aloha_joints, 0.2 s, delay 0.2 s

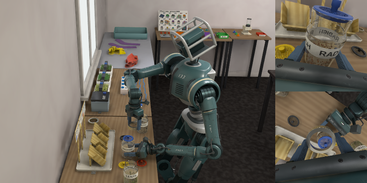R joints 81 0 -84 84 -99 96 -124, 411 84 194, -1 -1 -100, -45 89 0, 72. L joints -7 31 -32 105 -19 -8 -138, 455 114 40, 84 -49 -24, -50 -87 0, 76. Torso joints 427. Base. Camera 848 1614 1193, -26 -86 -44, -96 27 2
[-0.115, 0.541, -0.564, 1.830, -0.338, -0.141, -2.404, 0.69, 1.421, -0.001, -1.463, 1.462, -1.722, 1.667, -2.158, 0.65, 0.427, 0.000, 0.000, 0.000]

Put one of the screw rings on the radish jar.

[-0.116, 0.541, -0.564, 1.831, -0.338, -0.141, -2.404, 0.60, 1.405, -0.055, -1.513, 1.327, -1.747, 1.602, -2.533, 0.56, 0.427, 0.000, 0.000, 0.000]
